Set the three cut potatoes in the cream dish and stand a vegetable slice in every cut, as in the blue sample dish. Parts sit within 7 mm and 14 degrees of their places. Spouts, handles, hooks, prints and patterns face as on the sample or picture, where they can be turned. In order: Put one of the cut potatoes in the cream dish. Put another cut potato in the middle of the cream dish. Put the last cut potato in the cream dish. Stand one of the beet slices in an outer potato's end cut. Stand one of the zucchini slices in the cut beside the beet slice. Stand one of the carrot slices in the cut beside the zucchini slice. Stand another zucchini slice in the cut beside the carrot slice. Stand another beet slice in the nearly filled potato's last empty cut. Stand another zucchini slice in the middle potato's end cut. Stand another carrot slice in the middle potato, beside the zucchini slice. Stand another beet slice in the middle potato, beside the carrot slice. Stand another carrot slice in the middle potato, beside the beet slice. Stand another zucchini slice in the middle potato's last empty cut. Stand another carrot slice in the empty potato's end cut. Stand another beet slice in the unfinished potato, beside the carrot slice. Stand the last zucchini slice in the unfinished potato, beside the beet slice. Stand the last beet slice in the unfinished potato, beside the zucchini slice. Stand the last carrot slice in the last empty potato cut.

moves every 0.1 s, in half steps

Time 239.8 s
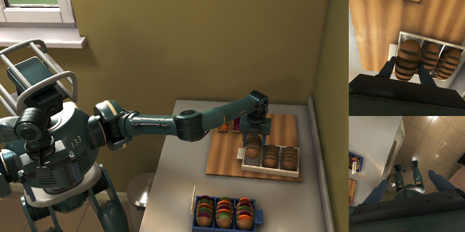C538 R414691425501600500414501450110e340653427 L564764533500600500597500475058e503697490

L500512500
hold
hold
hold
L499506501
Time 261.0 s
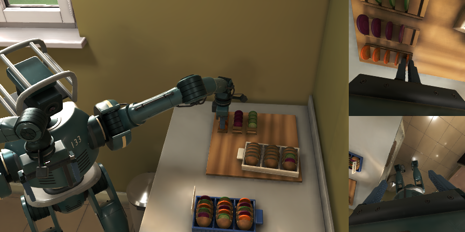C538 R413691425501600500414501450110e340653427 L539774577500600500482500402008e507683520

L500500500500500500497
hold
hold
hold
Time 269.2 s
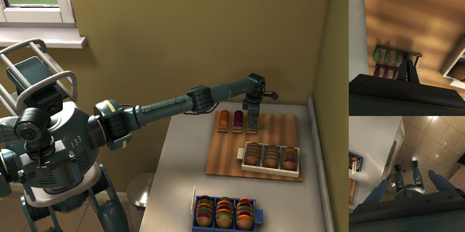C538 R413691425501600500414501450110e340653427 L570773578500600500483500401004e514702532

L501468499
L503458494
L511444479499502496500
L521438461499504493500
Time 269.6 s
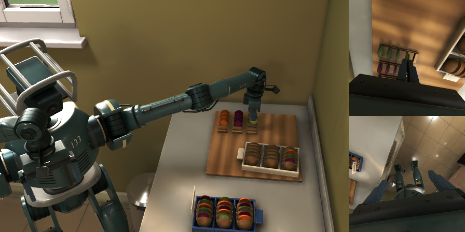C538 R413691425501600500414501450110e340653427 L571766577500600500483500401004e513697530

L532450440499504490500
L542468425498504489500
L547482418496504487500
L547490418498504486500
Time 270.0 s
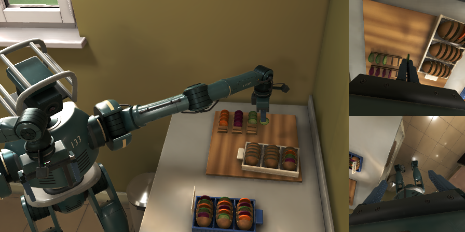C538 R413691425501600500414501450110e340653427 L580755561510600498479500402004e511693522

L547494418498504486500
L547494418496504487500
L547494418496504487500
L547496418496504487500
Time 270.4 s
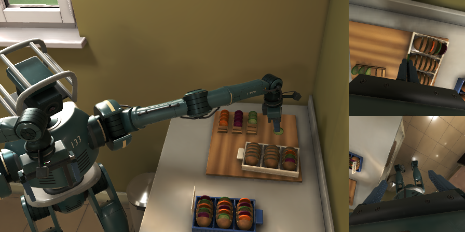C538 R413691425501600500414501450110e340653427 L590754543520598496477500403004e511694514

L541502424498504489500
L536508433496504490500
L524516458497502494500
L512522483
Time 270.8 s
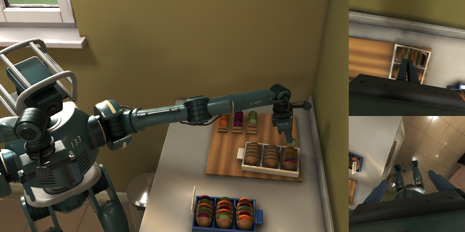C538 R413691425501600500414501450110e340653427 L597756529526596493474500403004e511698510

L504516496
hold
hold
hold
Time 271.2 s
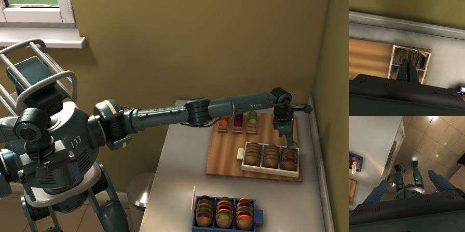C538 R413691425501600500414501450110e340653427 L598758528526596493474500403004e512699510

L499508501
L497516503
L499524501
L500528500
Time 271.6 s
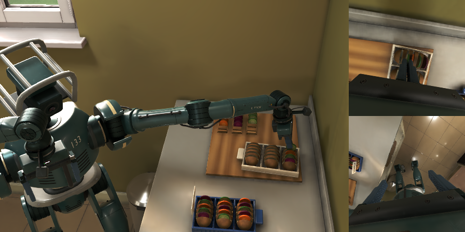C538 R413691425501600500414501450110e340653427 L597762528526596493474500403004e512700510

L499528501
L499522501
L500516500
hold
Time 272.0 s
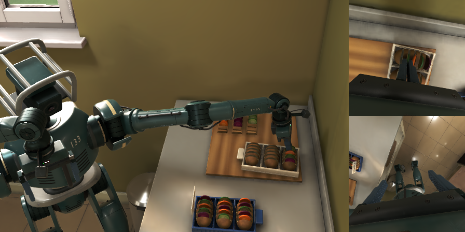C538 R413691425501600500414501450110e340653427 L597764529527596493475500403004e512701509

hold
L501506499497500503500
L501500499494502503500
L501496499491502503500
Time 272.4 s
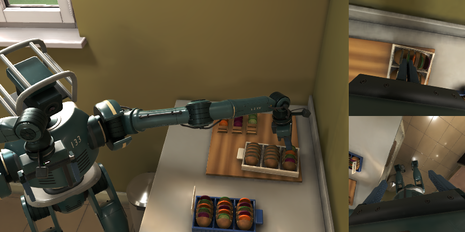C538 R413691425501600500414501450110e340653427 L597763529526596490474497404004e512701511

L501494501490502504500
L501494501491502503500
L500494500494500500500
L500496500497500500500
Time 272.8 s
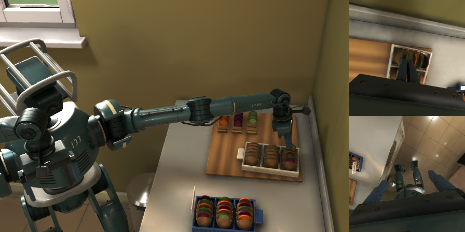C538 R413691425501600500414501450110e340653427 L598762529524596485473492404004e513701515

hold
hold
hold
L499506499503500500500
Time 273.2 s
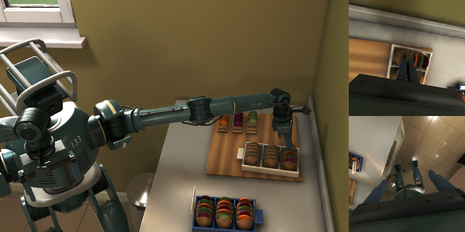C538 R413691425501600500414501450110e340653427 L598762529524596485473492404004e513701515

L500510497507498499500
L500512497509498497500
L499512499509498497500
L499508499509500497500
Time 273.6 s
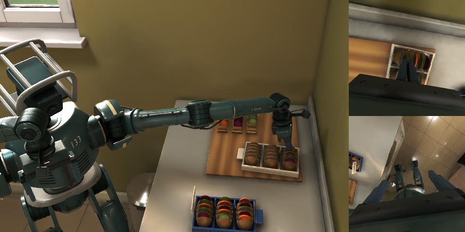C538 R413691425501600500414501450110e340653427 L597765528526596491474498403004e512702511

L500504497507500499500
hold
L500502500
hold
hold
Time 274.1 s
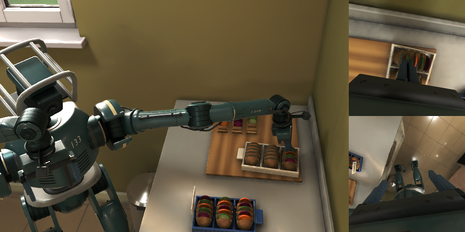C538 R413691425501600500414501450110e340653427 L597766528526596493474500403004e512702509

L500500500500500500510
L500500500500500500508
hold
hold
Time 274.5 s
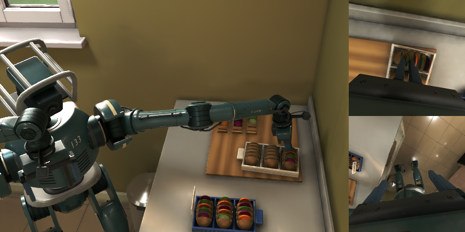C538 R413691425501600500414501450110e340653427 L597766528526596493474500403012e512702509

hold
hold
L500498500
L500488500
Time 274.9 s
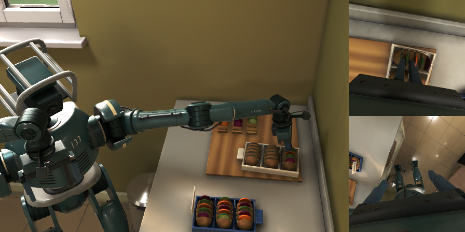C538 R413691425501600500414501450110e340653427 L597765528526596493474500403012e512702509

L499478501
L487470515e494470503
L473466533500498503500
L456478552501498507500
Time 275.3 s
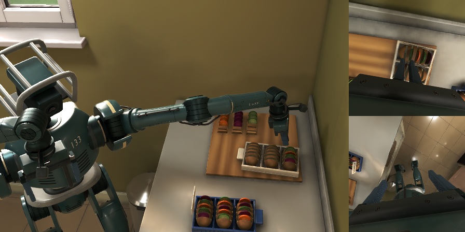C538 R413691425501600500414501450110e340653427 L593759533525597494475500403012e511696510

L444494569502498511500
L439504576504496513500
L439508576504496513500
L439506576504496513500
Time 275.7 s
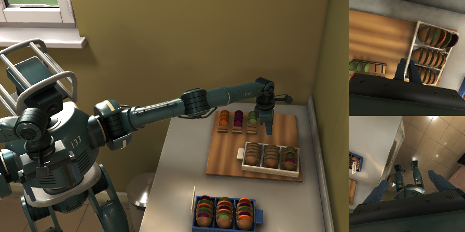C538 R413691425501600500414501450110e340653427 L582759548517598496477500403012e509691512

L438506577502496511500
L439508576502496511500
L438508574504496513500
L438508574502496514500
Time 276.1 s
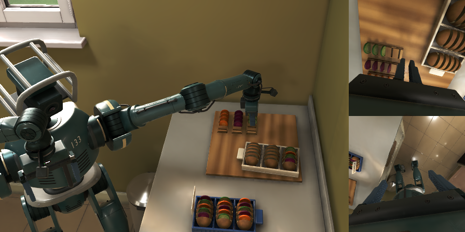C538 R413691425501600500414501450110e340653427 L566761567507600499480500402012e509689517

L441510574501496513500
L445524567502496511500
L454536556503498509500
L473538533
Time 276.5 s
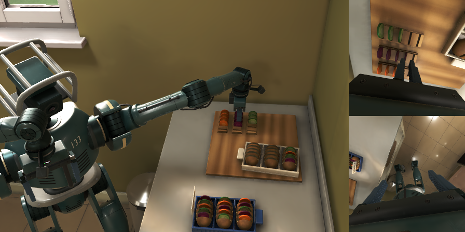C538 R413691425501600500414501450110e340653427 L555767581500600500482500402012e510690524

L490538512
L497532503
L500524500
L501514499
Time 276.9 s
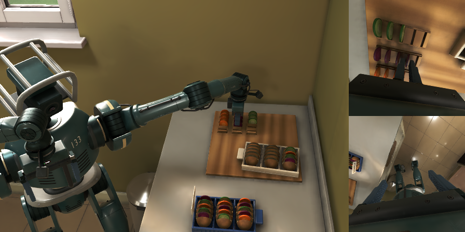C538 R413691425501600500414501450110e340653427 L555774581500600500482500402012e511693526

hold
hold
hold
L500498500500500500497
hold
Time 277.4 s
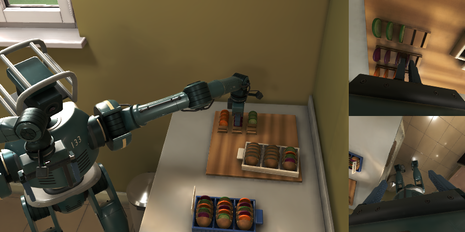C538 R413691425501600500414501450110e340653427 L555774581500600500482500402008e511693526

L500500500500500500497
hold
hold
hold
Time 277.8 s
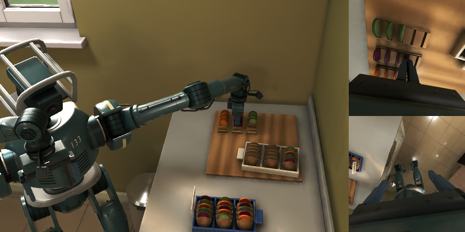C538 R413691425501600500414501450110e340653427 L555774581500600500482500402004e511693526

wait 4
L500496500
L500488500
L501472499
L504454496
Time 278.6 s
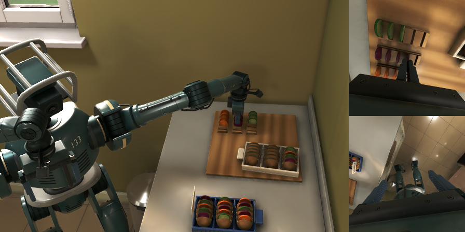C538 R413691425501600500414501450110e340653427 L555771581500600500482500402004e511692525

L515442484500500497500
L531438466499502493500
L549446447498504489500
L560466433498504489500
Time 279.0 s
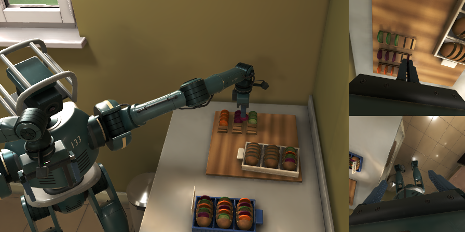C538 R413691425501600500414501450110e340653427 L561758574505600499481500402004e509687521

L568482426496504487500
L569492425498504486500
L569496425498504486500
L569496425498504486500
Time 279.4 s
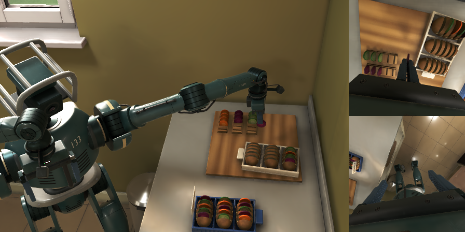C538 R413691425501600500414501450110e340653427 L576755557515599497478501402004e509688515

L569496425496504484500
L571494423495504486500
L568496426496504487500
L562502431498502489500
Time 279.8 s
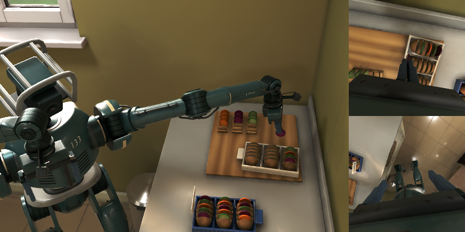C538 R413691425501600500414501450110e340653427 L592754540525597494475500403004e510693513

L549512447497502491500
L528524471
L510522490
L503510497
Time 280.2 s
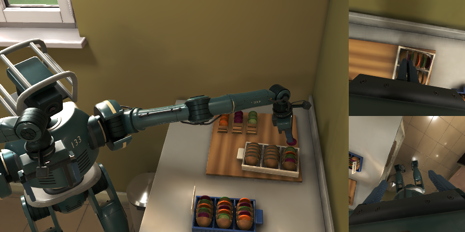C538 R414691425501600500414501450110e340653427 L599758532528596493474500403004e512699513

L500502500
hold
hold
hold
L500506503497500500500
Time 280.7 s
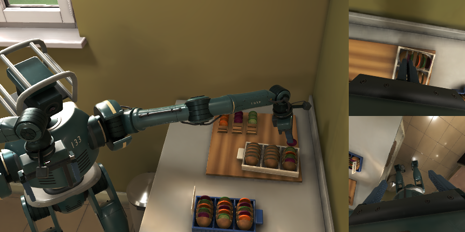C538 R413691425501600500414501450110e340653427 L599758532528596493474500403004e512699513

L500512506493502501500
L500518506490502501500
L501522501490502501500
L500522500494500503500
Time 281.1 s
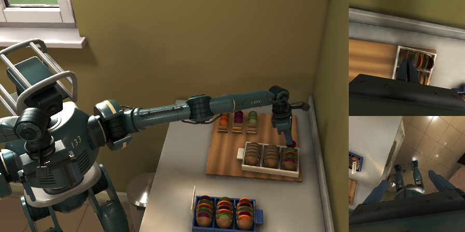C538 R413691425501600500414501450110e340653427 L599762533527595486473494404004e513701517

L500520500499500501500
L500516500501500499500
L499510499506500497500
L499506499510498499500
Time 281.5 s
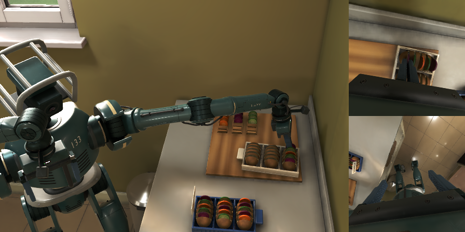C538 R413691425501600500414501450110e340653427 L599765533527595486473494404004e513702516

L500504497511498498500
L499502499
hold
hold
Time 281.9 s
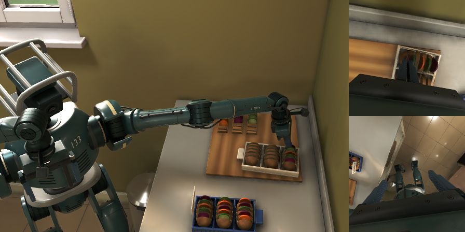C538 R413691425501600500414501450110e340653427 L598766533529596492474500403004e513702512

hold
L500500500500500500510
L500500500500500500508
hold
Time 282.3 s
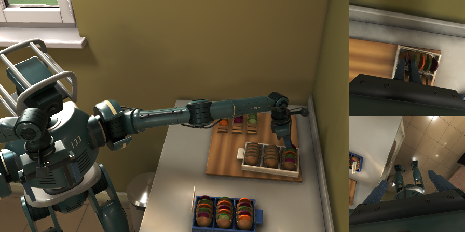C538 R413691425501600500414501450110e340653427 L598766533529596492474500403012e513702512

hold
hold
hold
L500498500
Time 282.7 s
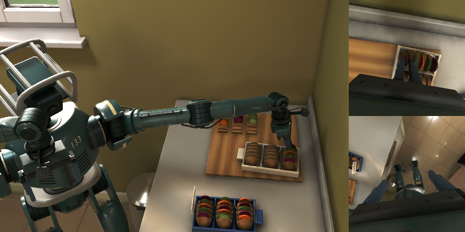C538 R413691425501600500414501450110e340653427 L598766533528596492474500403012e513702512

L500488500
L500478503
L489470518501500501500
L479468539503498506500
